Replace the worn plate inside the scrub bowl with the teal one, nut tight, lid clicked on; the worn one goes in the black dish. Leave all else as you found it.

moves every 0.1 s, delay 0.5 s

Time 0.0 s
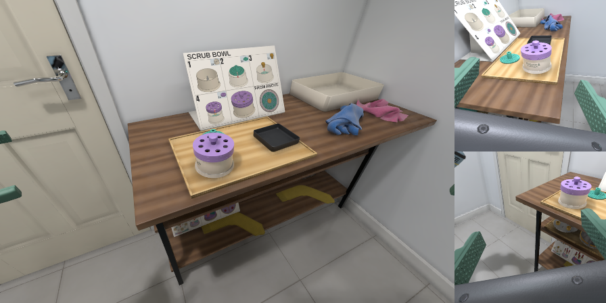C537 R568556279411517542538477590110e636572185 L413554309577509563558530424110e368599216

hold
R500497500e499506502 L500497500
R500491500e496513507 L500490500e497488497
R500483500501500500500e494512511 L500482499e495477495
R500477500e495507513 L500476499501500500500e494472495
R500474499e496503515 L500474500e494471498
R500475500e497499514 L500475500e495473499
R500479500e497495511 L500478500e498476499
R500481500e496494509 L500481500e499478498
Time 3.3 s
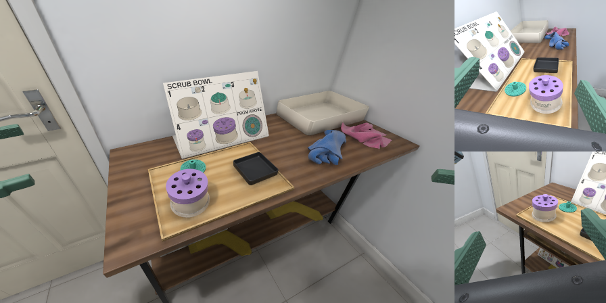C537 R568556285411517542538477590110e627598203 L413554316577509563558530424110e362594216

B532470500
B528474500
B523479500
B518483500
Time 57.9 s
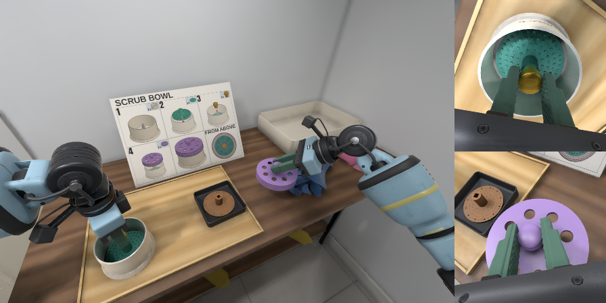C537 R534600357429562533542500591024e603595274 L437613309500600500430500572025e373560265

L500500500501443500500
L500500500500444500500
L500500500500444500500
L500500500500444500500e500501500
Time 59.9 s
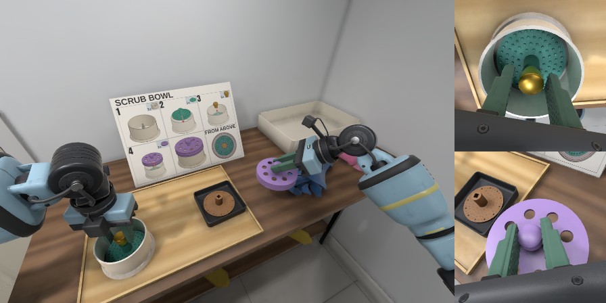C537 R535599357429562533542500591024e603595274 L437614309500600500598500521036e374566265

L500500499500552500500
L500500499500556500500
L500500499500557501500
L499500499500557501500e500494501
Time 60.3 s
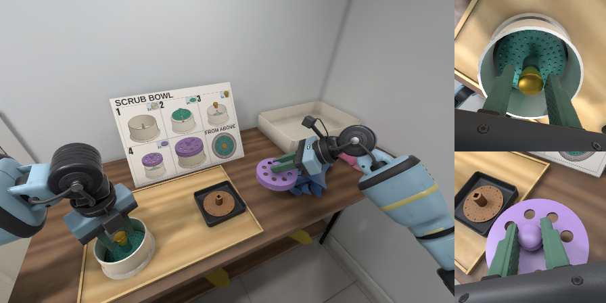C537 R535600357429562533542500591024e603595274 L437614309500600500560500580028e374567264

L499500499499556501500
L499500500499556501500
L499500500500557500500
L499501500500556500500
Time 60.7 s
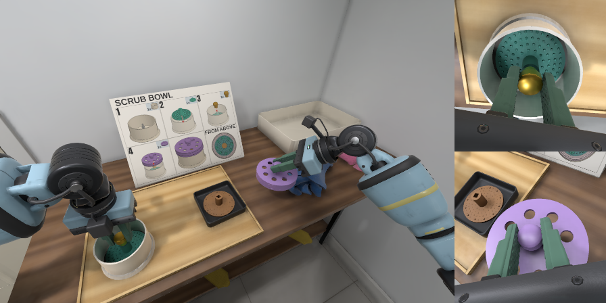C537 R534600357429562533542500591024e603595274 L437614309500600500598500518025e374566264

L499501500500556500500e500495501
L499501500500556500500
L499501501500556500500
L499501501500557500500
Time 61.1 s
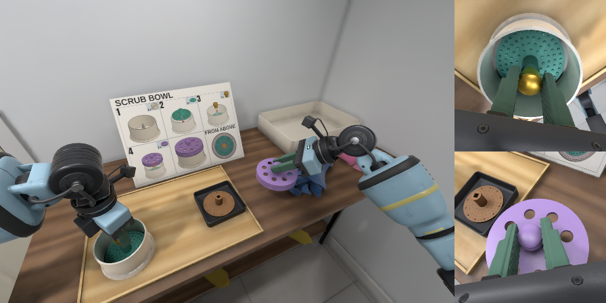C537 R534600357429562533542500591024e603595274 L437614309500600500579500439025e374565265

L499501501500556500500
L499501501500556500500e500495501
L499501501500556501500
L499501501500556501500
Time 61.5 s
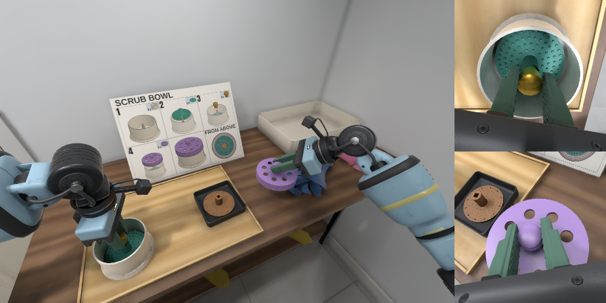C537 R534600357429562533542500591024e603595274 L437614309500600500508500400025e373563265

L499501501500556500500
L500501501500556500500
L500501502500556501500e501495502
L500501502500556501500
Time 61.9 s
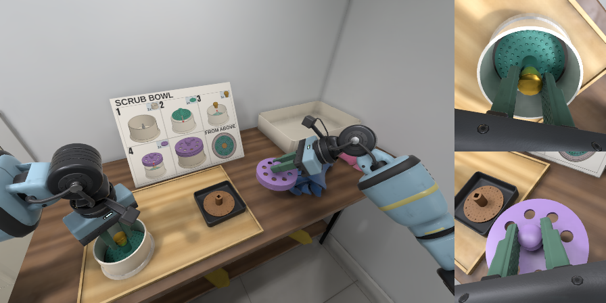C537 R534599357429562533542500591024e603595274 L437614308500600500431500427025e373562265

L500501501500556500500
L500501500500553500500
L501501500500534501500
hold
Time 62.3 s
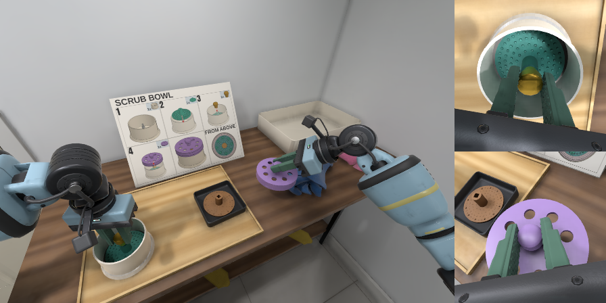C537 R534599357429562533542500591024e603595274 L437614308500600500400500502025e373561265

L501501500500502500500
hold
hold
L501501500500477500511
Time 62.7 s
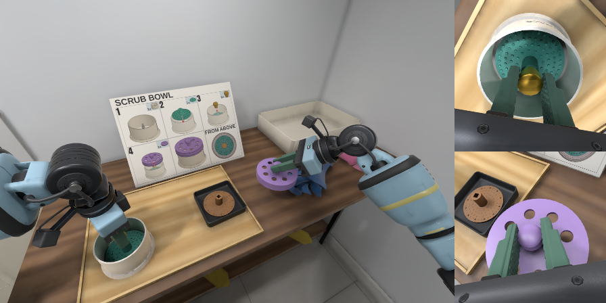C537 R535599357429562533542500591024e603595274 L436614309500600500430500571025e373560265

L501501500500453500500e501500501
L500500500500443500500
L500499500500443500500
L500500500500444500500
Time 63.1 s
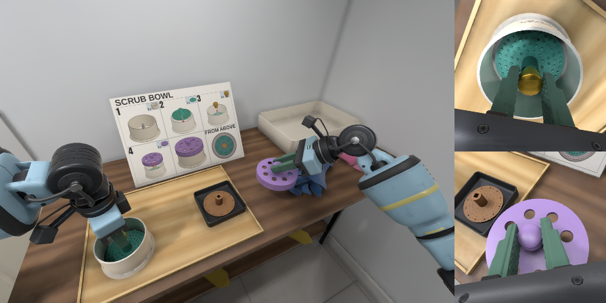C537 R535599357429562533542500591024e603595274 L436614309500600500433500574025e373560265

L500501500500444500500
L500500500501444500500e499499499
L500500500501444500500
L500499500500444500500
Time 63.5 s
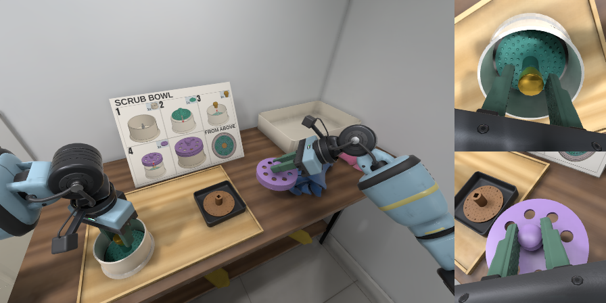C537 R534599357429562533542500591024e603595274 L437614309500600500402500519036e373560265

L500500500500444500500
L500500500500444500500
L500500500500443500500
L500500500500443500500
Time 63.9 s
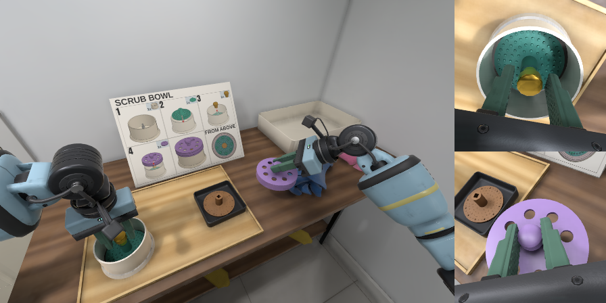C537 R534599357429562533542500591024e603595274 L437614309500600500420500440036e373562265

L500501500501444500500e499500499
L500500500501444500500
L500499500500444500500
L500500500500444500500
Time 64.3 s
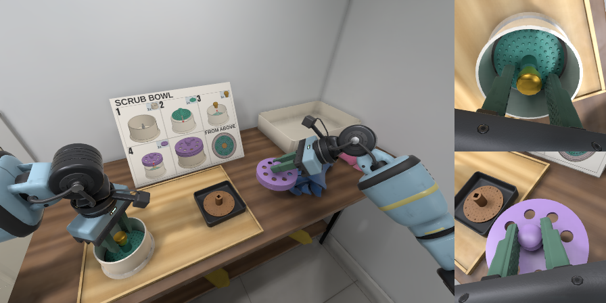C537 R534600357429562533542500591024e603595274 L437614309500600500490500400036e374563265

L500500500500444500500
L500500500500444500500
L500500500500443500500e500501500
L500500500500444500500
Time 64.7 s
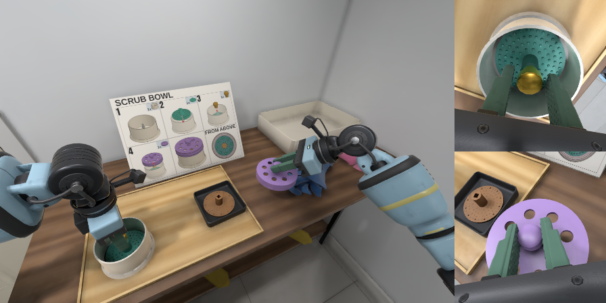C537 R534600357429562533542500591024e603595274 L437614309500600500567500426036e374564265

L500500500500444500500
L500501500500444500500
L500500500500451500464
L500500500500490501500
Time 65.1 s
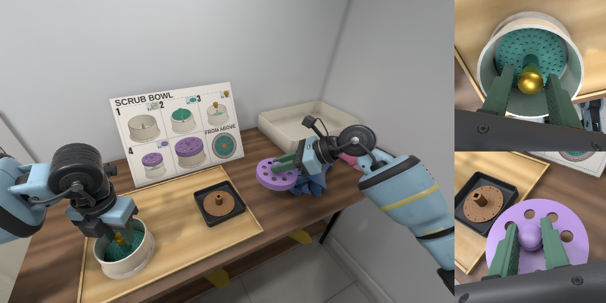C537 R534600357429562533542500591024e603595274 L437614309500600500600500500036e374566265

L500500500500532501500e500495501
L500500500500553500500
L500500500500557500500
L500500500500556500500
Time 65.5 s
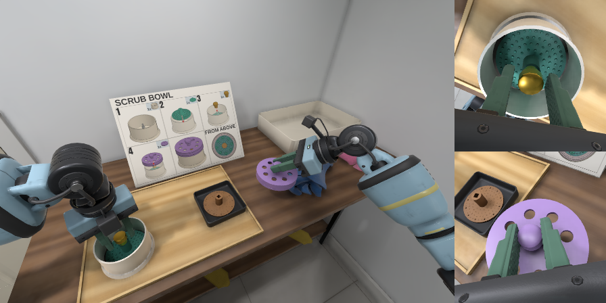C537 R534599357429562533542500591024e603595274 L437614309500600500568500574036e374567264

L500500500500556500500
L500500500500556500500e499493501
L500500500500557500500
L500500500499556500500
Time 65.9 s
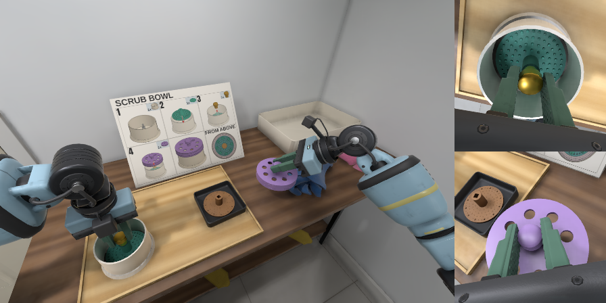C537 R535600357429562533542500591024e603595274 L437614309500600500593500538025e374567265

L500500500499556500500
L500500500500557500500
L500500500500556500500
L500500500500556500500
